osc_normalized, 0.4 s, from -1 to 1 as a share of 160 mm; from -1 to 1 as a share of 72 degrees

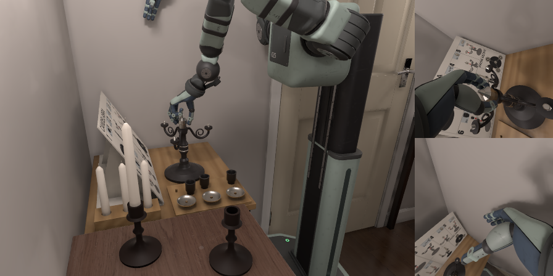R 517 -205 539, 32 33 -89, 20 -94 -28, 81, tips 13 -10 103, 18 89 104, 3 90 105, -11 90 102. L 432 -42 198, -1 0 -100, -85 52 1, 31, tips 13 -18 104, 20 -60 106, 5 -62 105, -9 -33 53. Base. Camera 515 884 515, -16 -91 -38, -98 18 -1

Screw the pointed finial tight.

[-0.001, -0.009, -0.001, 0.000, 0.000, 0.000, -1.00, 0.000, 0.000, 0.000, 0.000, 0.000, 0.000, 0.000, 0.000, 0.000, 0.000, 0.000, 0.000, -0.002, -0.007, 0.004, 0.006, 0.000, 0.196, 0.72, 0.001, -0.002, 0.000, 0.001, 0.004, -0.002, 0.000, 0.035, -0.001, 0.000, 0.000, 0.000, 0.000, 0.000, 0.000]
